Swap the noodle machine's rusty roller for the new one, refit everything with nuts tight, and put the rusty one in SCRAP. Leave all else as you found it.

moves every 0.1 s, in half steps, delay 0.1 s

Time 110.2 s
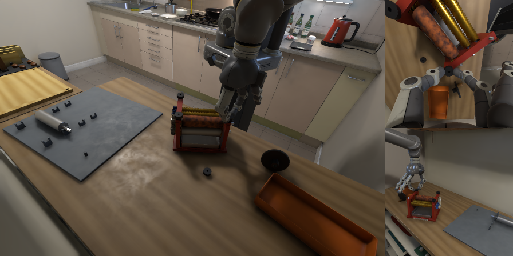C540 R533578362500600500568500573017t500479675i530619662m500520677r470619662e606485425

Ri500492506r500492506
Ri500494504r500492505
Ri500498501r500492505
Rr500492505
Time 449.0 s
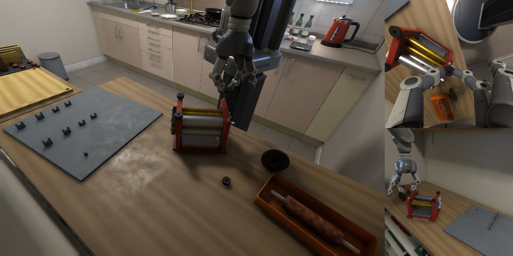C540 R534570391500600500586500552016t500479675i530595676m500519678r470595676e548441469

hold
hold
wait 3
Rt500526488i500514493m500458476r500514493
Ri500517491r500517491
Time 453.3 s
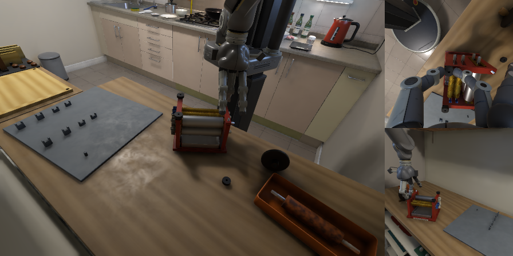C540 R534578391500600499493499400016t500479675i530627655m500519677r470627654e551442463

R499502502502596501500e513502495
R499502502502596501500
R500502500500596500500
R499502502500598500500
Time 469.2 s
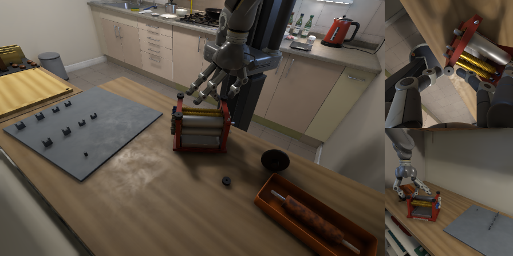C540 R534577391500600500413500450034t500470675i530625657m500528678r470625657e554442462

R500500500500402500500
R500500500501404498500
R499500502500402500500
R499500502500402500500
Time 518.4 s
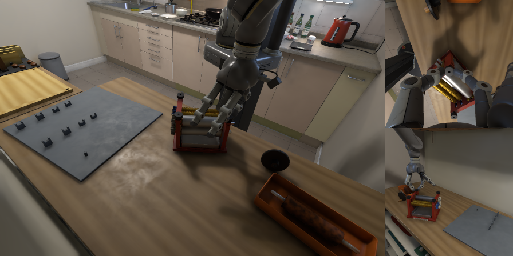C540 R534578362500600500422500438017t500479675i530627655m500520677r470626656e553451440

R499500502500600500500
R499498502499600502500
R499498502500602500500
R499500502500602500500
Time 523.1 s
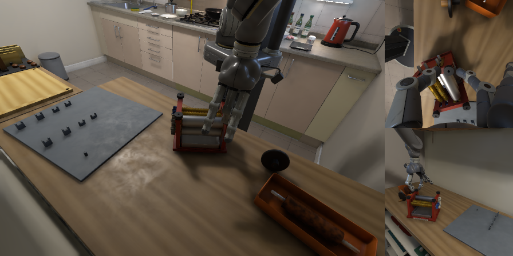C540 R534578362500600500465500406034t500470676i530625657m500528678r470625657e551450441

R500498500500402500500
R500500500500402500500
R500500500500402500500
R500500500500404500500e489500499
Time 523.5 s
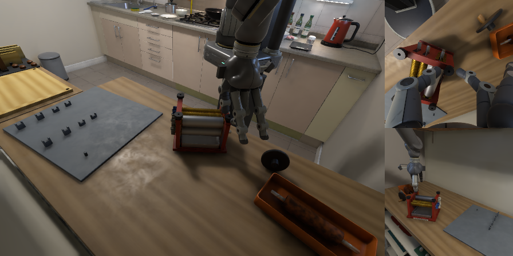C540 R534577362500600500540500408034t500470676i530625657m500528678r470625657e546450441

R498500499500404500500
R500500500500402500500
R499500502500402500500
R499500502500402500500
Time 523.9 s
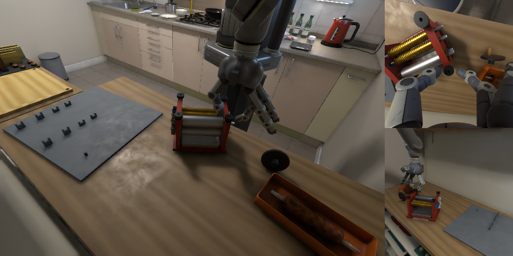C540 R534577362500600500592500461034t500470676i530625657m500528678r470625657e543450442

R500500500500402500500
R501498498500402500500
R500500500500404500500
R499500502499410502500
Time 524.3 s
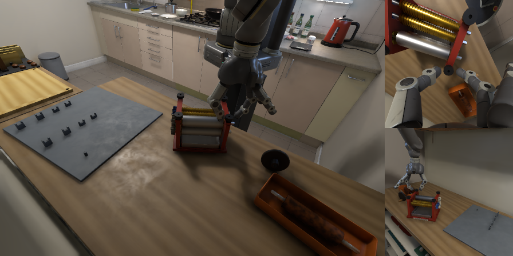C540 R534577362500600500593500536034t500470676i530625657m500528678r470625657e538450442

R500502500500420500500e491502500
R500502500500438500500
R500500500500458500500
R500500500500480500500
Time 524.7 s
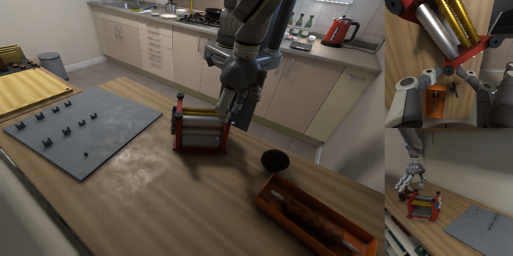C540 R533578362500600500560500580034t500470676i530625657m500528678r470625657e536451443

R500500500
hold
hold
Rt500504500m500496500
R500500500500500500500t500512500m500488500
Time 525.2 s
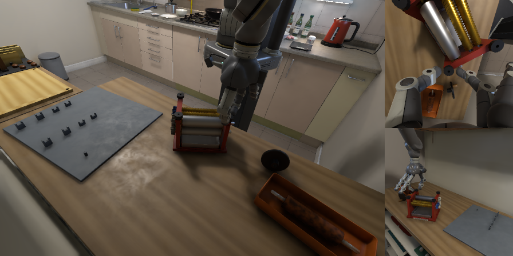C540 R534578362500600500556500583034t500470676i530625657m500528678r470625657e535451443

Rt500506498i500498502m500490497r500498501
Rt500502500i500499500m500498500r500499500
Rt500505498i500499501m500492497r500499500
Rt500516495i500496504m500476491r500496504
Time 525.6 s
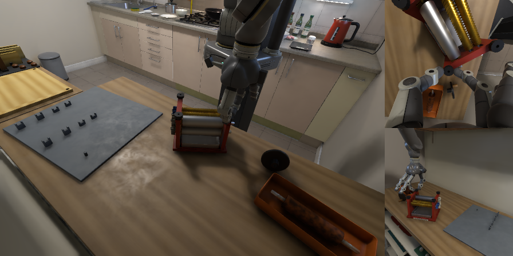C540 R534578362500600500556500583023t500476675i530623658m500522678r470623658e535451442

Rt500526489i500492506m500461481r500495504
Rt500527487m500459477r500492506
Rt500527488i500492506r500492506
Ri500492505m500460478r500492506
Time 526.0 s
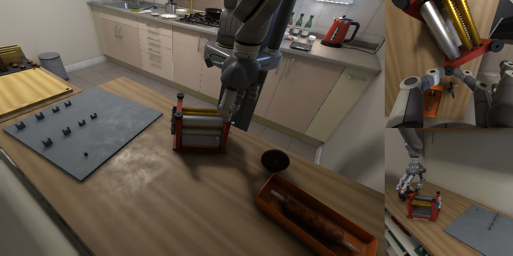C540 R534578362500600500556500583016t500479675i530616664m500519677r470617663e535451443

Rt500526488i500492505r500492505
Ri500492505r500492505
Ri500492505r500492505
Ri500508495r500507496
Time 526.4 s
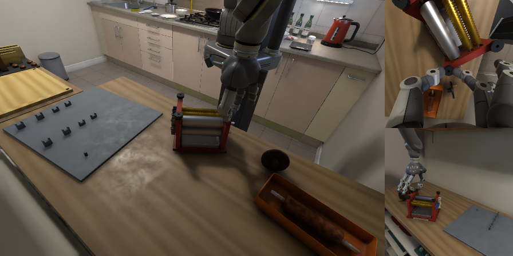C540 R534578362500600500556500583016t500479675i530607670m500519677r470607669e535451443

Ri500516489r500515489
Rr500516489
Ri500513490r500513490
hold
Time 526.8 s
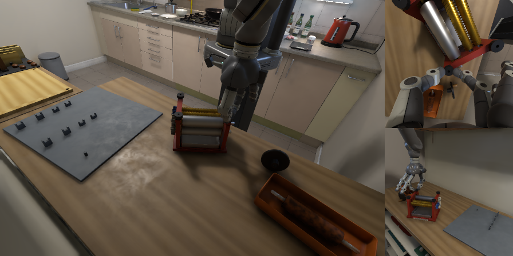C540 R534578362500600500556500583016t500479675i530620661m500519677r470621660e535451443

Rr500503497
hold
hold
hold
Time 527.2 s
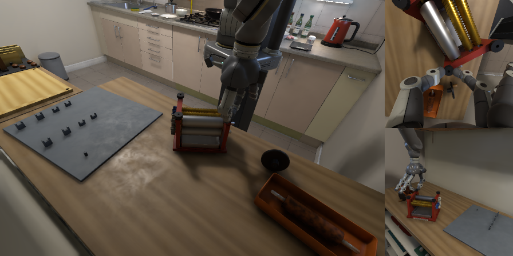C540 R534578362500600500556500583016t500479675i530626656m500519677r470623658e535451443

hold
R499500502500516500500
R499500502500534500500
R500500500500556500500
R500500500500574500500
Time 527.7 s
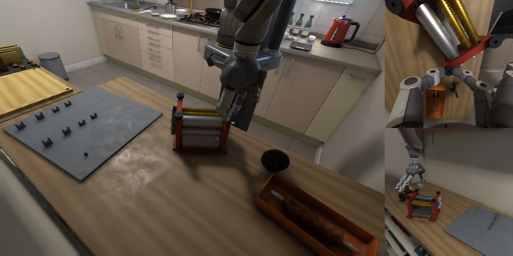C540 R534578362500600500566500575016t500479675i530626656m500519677r470623659e536451443

R499500502500588500500
R499500502500596500500
R499500502501598498500
R499500502501598498500
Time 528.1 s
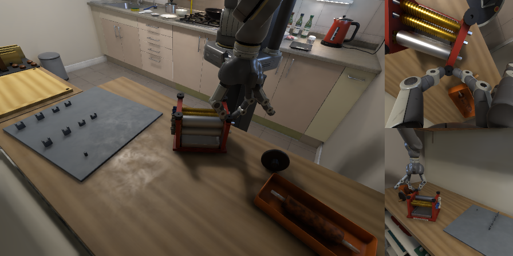C540 R534578362500600500598500519016t500479675i530626656m500519677r470623659e539450442

R499500502500598500500
R499500502500598500500e526500496
R499500502500598500500
R499500502500598500500
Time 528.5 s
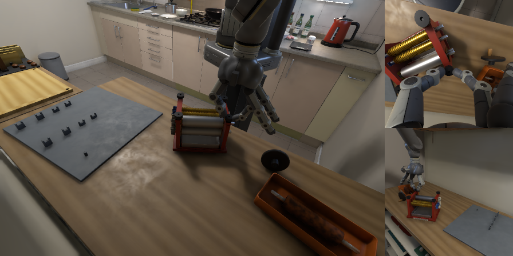C540 R533578362500600500584500446016t500479675i530626656m500519677r470623659e543450441

R499500502500598500500
R499500502500598500500
R499500502500598500500
R499500502500598500500
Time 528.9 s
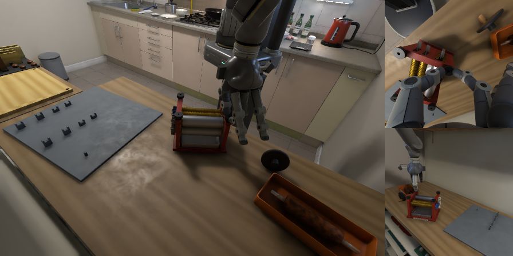C540 R533578362500600500523500403016t500479675i530626656m500519677r470623659e548450441

R499500502500598500500
R499500502500598500500
R499500502500598500500e526502496
R499500502500598500500
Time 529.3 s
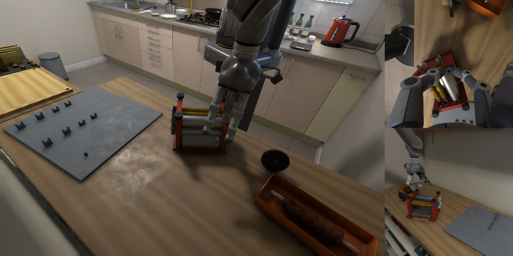C540 R533578362500600500449500414016t500479675i530626656m500519677r470623659e551451440

R502500501500598500500
R500500500500598500500
R500500500499598502500
R500500500499596502500
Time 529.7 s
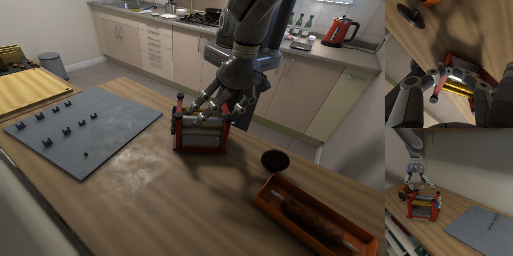C540 R533578362501600500403501474016t500479675i530626656m500519677r470623659e557451439

R499500502500596500500
R500500500500598500500e531506494
R500500500500598500500
R500500500500598500500
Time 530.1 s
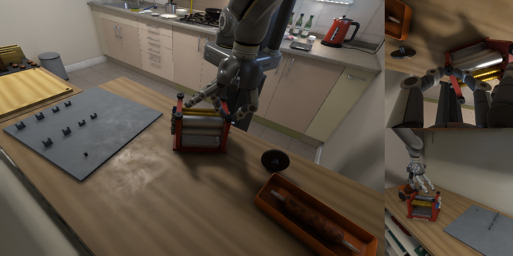C540 R533578362500600500412500548016t500479675i530626656m500519677r470623659e562452438

R500500500500598500500
R500500500502598501500
R500500500502598501500
R500500500500596500500e544518491
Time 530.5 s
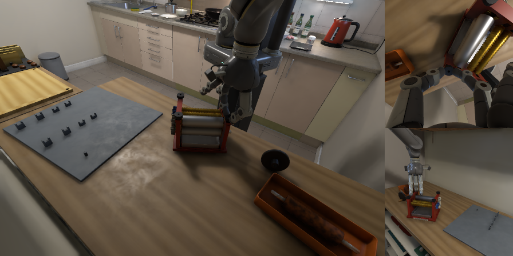C540 R534578362501600500470500595016t500479675i530626656m500519677r470623659e569455437

R499500502499590502500
R500500500502580501500
R500500500500562500500
R499500502500542500500
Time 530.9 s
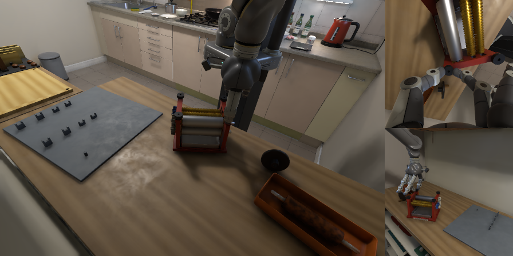C540 R534578362500600500538500592016t500479675i530626656m500519677r470623659e578459435

R499500502500520500500
hold
hold
Rt500520492m500469485
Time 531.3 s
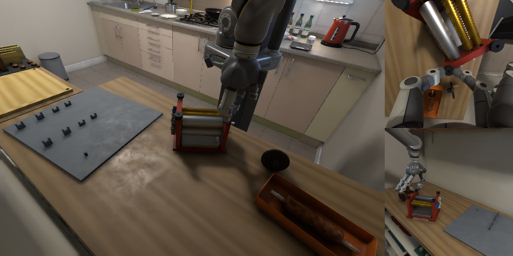C540 R534578362500600500556500583016t500479675i530626656m500519677r470623659e581460434

Rt500507498m500489496r500501499
Rt500499500m500501500r500501500
Rt500498500m500502500
Rt500497500m500503500r500501499
Rt500497500m500503500r500500501
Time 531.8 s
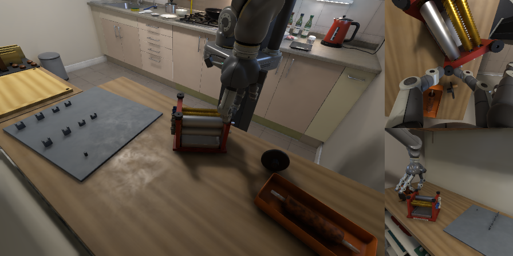C540 R534578362500600500556500583021t500477675i530626656m500521678r470622659e581460434

Rt500494500m500506500r500501499
Rt500494500i500499501
Rt500496500r500501499
Rr500504496
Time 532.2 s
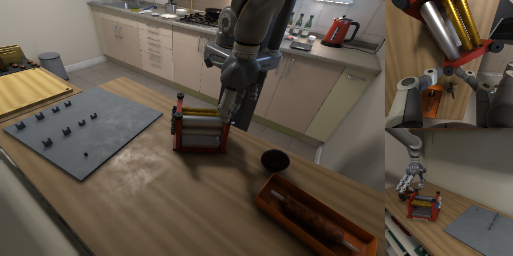C540 R533578362500600500555500583031t500472675i530626656m500526678r470621660e581460434

R500500500500498500500
R500500500500486500500
R500498500500468500500r500503497
R500498500500444500500
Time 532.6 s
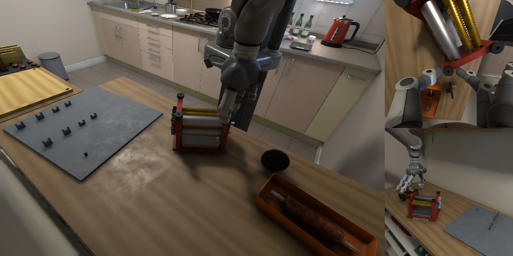C540 R534578362500600500551500586034t500470675i530625657m500527678r470621660e580460434

R500498500500426500500
R498498499500412500500r500503497
R499498502500406500500
R499498502500404500500
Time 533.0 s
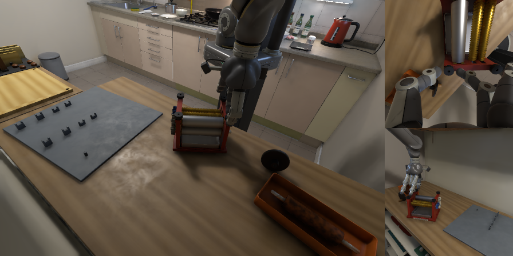C540 R534578362500600500499500600034t500470675i530625657m500527678r470620661e573456436

R500500500500402500500r500503497
R500500500500402500500
R500500500500402500500r500503497
R499500502500402500500r500503497
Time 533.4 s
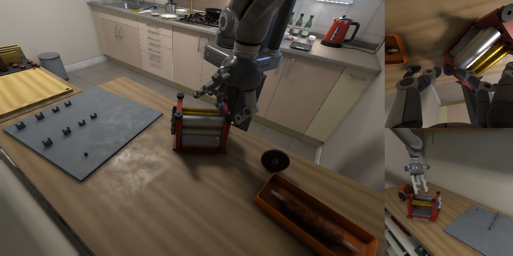C540 R533578362500600500430500572034t500470675i530625657m500527678r470618662e565453438

R500500500500402500500r500503497
R500500500500402500500
R500498500501404498500
R499498502501404498500
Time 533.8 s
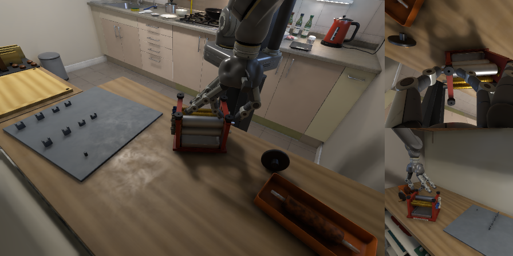C540 R533578362499600500400499503034t500470675i530625657m500528678r470616664e558452439

R499500502500402500500r500506495
R502500501500402500500e486496502
R500500500500402500500
R500500500500402500500r500505496
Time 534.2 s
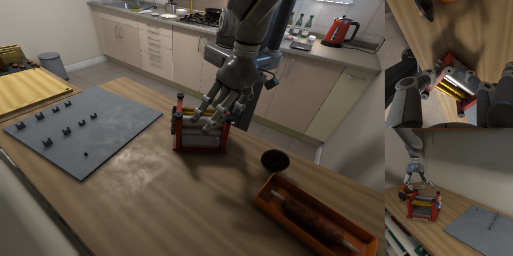C540 R534577362500600500426500433034t500470675i530625657m500528678r470617663e554451440

R499500502500402500500r500505496
R498500499500402500500r500505496
R500500500500404500500r500504496
R500500500500404500500
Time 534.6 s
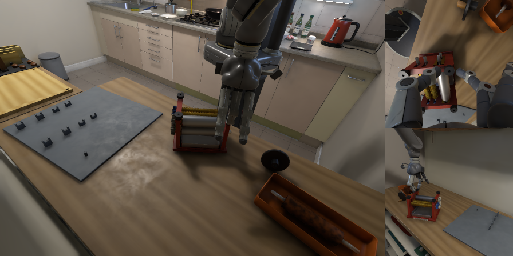C540 R533578362500600500493500400034t500470675i530625657m500528678r470622659e549450441

R499498502500402500500r500503497
R500498500500402500500
R500500500500402500500r500503497e487502500
R500500500500402500500r500504496
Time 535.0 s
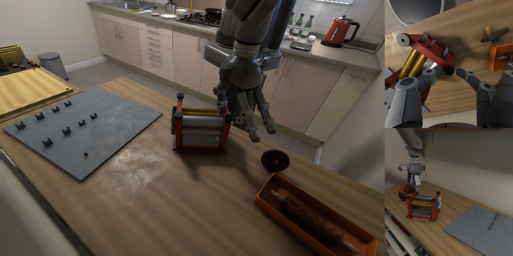C540 R534577362500600500564500423034t500470675i530625657m500528678r470622660e544450442

R500500500500402500500
R498500499500404500500r500503497
R498500499500404500500
R500500500500402500500
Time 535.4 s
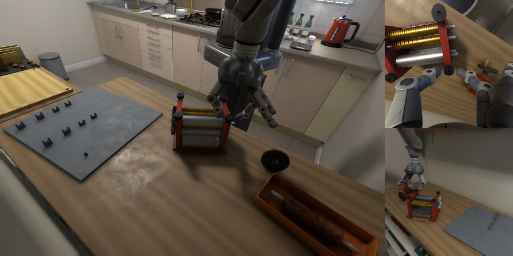C540 R533578362500600500599500489034t500470675i530625657m500528678r470621660e540450442

R501500503500404500500r500503497
R499500502500410500500e489502499
R500502500500418500500
R501502498500438500500r500503497
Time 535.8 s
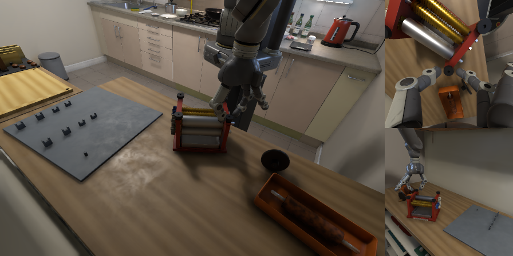C540 R533578362500600500581500559034t500470675i530625657m500528678r470620662e537451443

R500500500500460500500
R499500502500480500500r500503497
R499500502500494500500r500506494
R500500500r500507494
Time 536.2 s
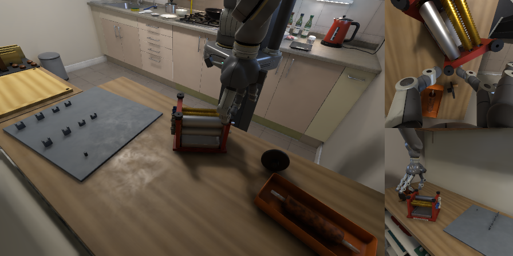C540 R533578362500600500556500583034t500470675i530625657m500528678r470618663e535451443

hold
Rt500503500m500497500
Rt500504500m500496500
hold
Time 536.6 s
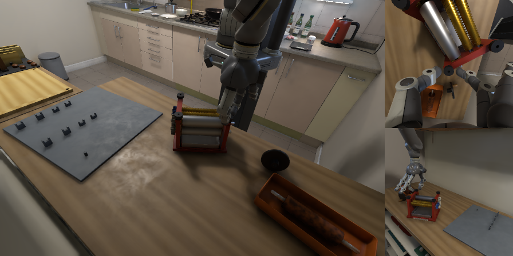C540 R533578362500600500556500583033t500470675i530625657m500527678r470624658e535451443

Rt500504500m500496500
Rt500504501m500496501
Rm500496501
Rt500504500m500496500
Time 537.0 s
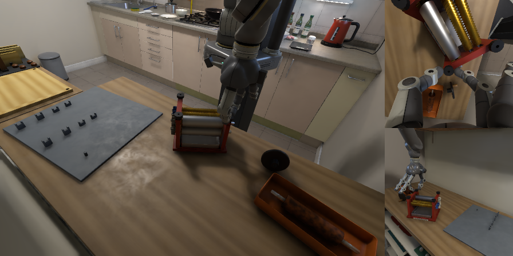C540 R533578362500600500556500583024t500475675i530625657m500522678r470625657e535451442

Rt500501500m500498500
Rt500511496i500498502m500483493r500498501
Rt500521491i500494505m500468484r500495504
Rt500528486i500491508m500458476r500491507
Ri500492507r500492506
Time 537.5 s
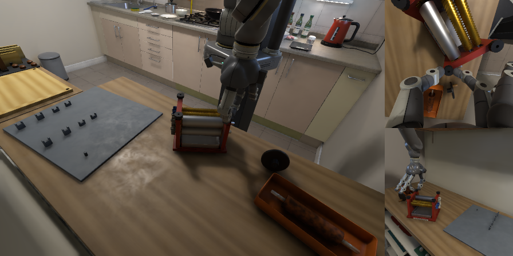C540 R534578362500600500556500583018t500478675i530623659m500519678r470620661e535451443

Rt500527487i500492506m500459477r500495504
Ri500492506r500498501
Ri500494504
Ri500506495r500506495
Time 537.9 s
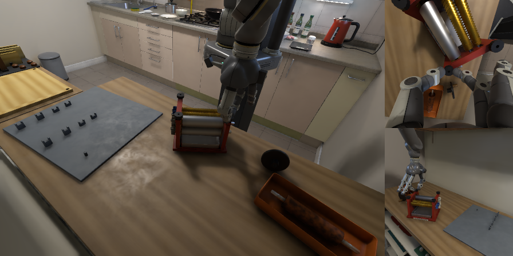C540 R533578362500600500556500583016t500479675i530610669m500519677r470608670e535451443

Ri500506495r500507496
Ri500507495r500507496
Ri500507495r500506495
Rr500509493
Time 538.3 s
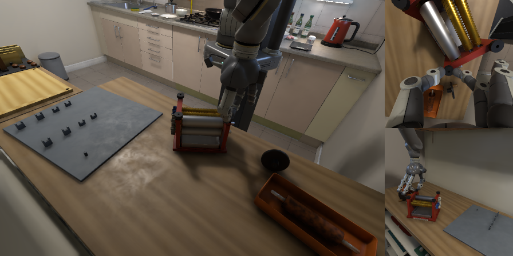C540 R533578362500600500556500583016t500479675i530609669m500519677r470611668e535451443

Ri500506495r500506495
Ri500506495r500506495
hold
hold
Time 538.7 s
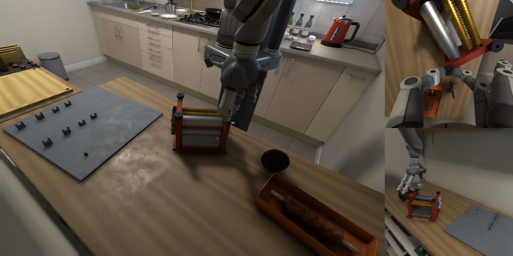C540 R533578362500600500556500583016t500479675i530613667m500519677r470614666e535451443

hold
R500500500500516500500
R500500500500536500500
R500500500500558500500
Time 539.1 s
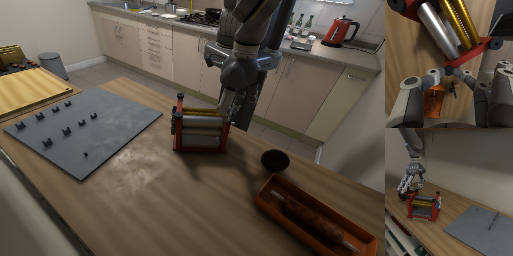C540 R533578362500600500563500577016t500479675i530614666m500519677r470612667e535451442

R500500500500576500500
R500500500500590500500
R500500500500598500500
R500500500500600500500
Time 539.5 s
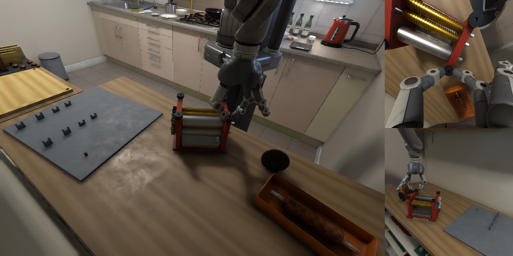C540 R534578362500600500596500526016t500479675i530614666m500519677r470612667e538451442

R500500500500600500500
R500500500500600500500e524500496
R500500500500602500500
R500500500500602500500
